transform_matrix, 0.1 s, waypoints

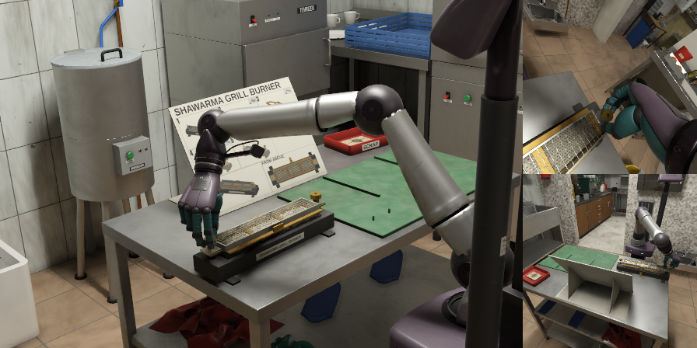R 496 329 91, 0 -1 -100, -59 81 -1, 19, tips 14 27 124, 24 61 125, 6 62 125, -10 40 64, -21 39 58. Base. Camera -673 1021 751, 76 -54 -36, -59 -80 -5
matrix: -0.810 -0.587 0.004 0.496 -0.587 0.810 -0.011 0.329 0.003 -0.011 -1.000 0.091; gripper: 0.019; thumb: 0.014 0.027 0.124; index: 0.024 0.061 0.125; middle: 0.006 0.062 0.125; ring: -0.010 0.040 0.064; little: -0.021 0.039 0.058
base: 0.000 0.000 0.000

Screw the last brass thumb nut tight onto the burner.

matrix: -0.999 0.042 0.002 0.497 0.042 0.999 -0.001 0.328 -0.002 -0.001 -1.000 0.092; gripper: 0.003; thumb: 0.017 0.040 0.121; index: 0.023 0.054 0.123; middle: 0.006 0.055 0.123; ring: -0.010 0.040 0.061; little: -0.020 0.039 0.055
